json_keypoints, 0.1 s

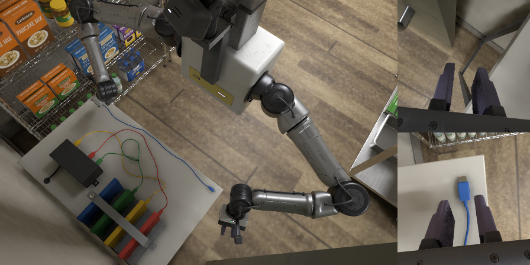R 313 -455 57, 4 -47 -88, -100 -7 -1, 30. L 427 371 189, 45 21 -87, 43 -91 0, 26. Base. Camera 629 298 1267, -37 -21 -91, -63 78 7
{"right": {"points": [308.0, -398.0, 163.0, 337.4, -453.0, 57.4, 287.7, -456.2, 57.1]}, "left": {"points": [373.0, 345.9, 293.0, 437.0, 350.3, 189.1, 417.5, 391.8, 189.0]}, "base": [0.0, 0.0, 0.000]}

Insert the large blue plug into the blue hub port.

{"right": {"points": [310.9, -401.4, 160.2, 337.2, -457.3, 54.3, 287.4, -458.2, 54.2]}, "left": {"points": [372.8, 345.8, 292.7, 436.8, 350.3, 188.7, 417.3, 391.7, 188.6]}}
